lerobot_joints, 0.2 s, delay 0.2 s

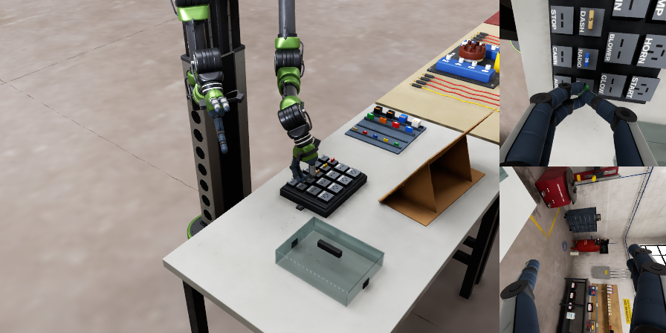R joints 31 -1 141 0 -100 0, 504 -470 1258, 85 -49 -17, 15 -8 99, 126, tips 0 -75 146, 12 74 147, -12 74 147. L joints -44 23 68 -27 -69 -126, 504 -142 910, -11 -1 -99, 99 9 -11, 0, tips 0 6 144, 12 -7 146, -12 -2 145. Torso joints 763. Base. Camera 1425 -1189 1966, -61 54 -58, 68 73 -4
{"right_j1.pos": 30.6, "right_j2.pos": -1.0, "right_j3.pos": 141.1, "right_j4.pos": 0.3, "right_j5.pos": -99.7, "right_j6.pos": -0.5, "right_grip.pos": 100, "right_thumb_x.pos": 0.0, "right_thumb_y.pos": -74.9, "right_thumb_z.pos": 145.6, "right_index_x.pos": 11.5, "right_index_y.pos": 73.7, "right_index_z.pos": 146.7, "right_middle_x.pos": -11.5, "right_middle_y.pos": 73.7, "right_middle_z.pos": 146.7, "left_j1.pos": -44.2, "left_j2.pos": 23.0, "left_j3.pos": 67.7, "left_j4.pos": -26.8, "left_j5.pos": -69.2, "left_j6.pos": -126.0, "left_grip.pos": 0, "left_thumb_x.pos": 0.0, "left_thumb_y.pos": 5.7, "left_thumb_z.pos": 144.0, "left_index_x.pos": 11.5, "left_index_y.pos": -6.8, "left_index_z.pos": 146.2, "left_middle_x.pos": -11.5, "left_middle_y.pos": -2.2, "left_middle_z.pos": 144.6, "t1.pos": 762.7, "forward.pos": 0.0, "left.pos": 0.0, "turn_left.pos": 0.0}

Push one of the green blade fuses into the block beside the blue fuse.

{"right_j1.pos": 30.7, "right_j2.pos": -1.0, "right_j3.pos": 141.0, "right_j4.pos": 0.4, "right_j5.pos": -99.7, "right_j6.pos": -0.5, "right_grip.pos": 100, "right_thumb_x.pos": 0.0, "right_thumb_y.pos": -74.8, "right_thumb_z.pos": 145.6, "right_index_x.pos": 11.5, "right_index_y.pos": 73.6, "right_index_z.pos": 146.8, "right_middle_x.pos": -11.5, "right_middle_y.pos": 73.6, "right_middle_z.pos": 146.8, "left_j1.pos": -44.2, "left_j2.pos": 23.0, "left_j3.pos": 66.9, "left_j4.pos": -26.9, "left_j5.pos": -68.2, "left_j6.pos": -125.4, "left_grip.pos": 0, "left_thumb_x.pos": 0.0, "left_thumb_y.pos": -2.3, "left_thumb_z.pos": 140.6, "left_index_x.pos": 11.5, "left_index_y.pos": 4.1, "left_index_z.pos": 141.2, "left_middle_x.pos": -11.5, "left_middle_y.pos": 2.3, "left_middle_z.pos": 142.6, "t1.pos": 762.7, "forward.pos": 0.0, "left.pos": 0.0, "turn_left.pos": 0.0}
